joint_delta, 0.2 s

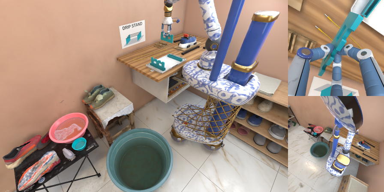R joints -30 19 -39 96 13 68 -103, 505 -12 1017, 1 0 -100, 0 100 0, 2, tips 0 -12 146, 6 6 143, -5 6 145. Torso joints 481. Base. Camera -352 1008 1409, 59 -49 -64, -67 -74 -5

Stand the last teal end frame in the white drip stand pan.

R425400498611433471581519t500524485i477485481m526482477 T499
